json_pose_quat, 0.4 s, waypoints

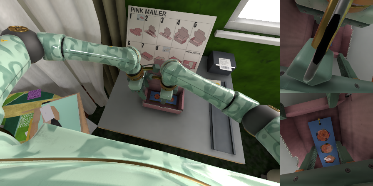R 422 -36 830, 5 -2 -100, 100 1 5, 50. L 412 59 868, 0 -34 -94, -100 0 0, 60. Base. Camera 113 15 1377, 48 11 -87, 23 -97 0
{"right": {"position": [0.422, -0.036, 0.830], "rotation": [0.025, 0.702, 0.711, 0.013], "gripper": 0.050}, "left": {"position": [0.412, 0.059, 0.868], "rotation": [0.122, 0.696, -0.697, 0.122], "gripper": 0.060}, "base": [0.000, 0.000, 0.000]}

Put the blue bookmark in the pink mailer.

{"right": {"position": [0.424, -0.038, 0.820], "rotation": [0.025, 0.702, 0.711, 0.017], "gripper": 0.064}, "left": {"position": [0.412, 0.059, 0.861], "rotation": [0.121, 0.697, -0.697, 0.118]}}
